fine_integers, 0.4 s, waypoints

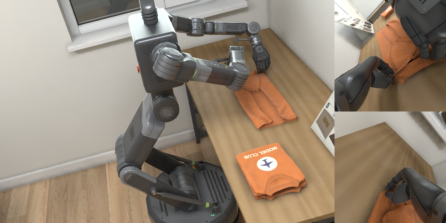R 357 233 17, 0 -2 -100, -1 100 -2, 1, tips 14 32 124, 21 47 124, 8 49 126, -13 47 122, -28 48 109. L 514 228 18, 0 -4 -100, 0 100 -4, 0, tips 16 -40 125, 23 -55 126, 3 -53 125, -13 -47 121, -27 -49 109. Base. Camera -73 -1500 1174, 3 81 -59, 97 -17 -19
35661,23321,1709,89,-31402,375,102,1380,3195,12409,2110,4679,12445,817,4915,12563,-1255,4749,12195,-2806,4849,10935,51403,22795,1788,-13,31380,-695,0,1617,-4015,12464,2270,-5459,12613,342,-5304,12483,-1282,-4695,12127,-2739,-4918,10923,0,0,0

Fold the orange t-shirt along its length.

35673,22225,3791,-40,-31389,-115,0,1977,6993,10608,1831,2745,11466,517,3715,11963,-1248,4784,12181,-2797,4845,10935,51322,21923,3637,-21,31416,-48,0,2018,-7697,10465,1866,-3254,11611,454,-4327,11998,-1281,-4686,12127,-2707,-4891,10919,15,6,2
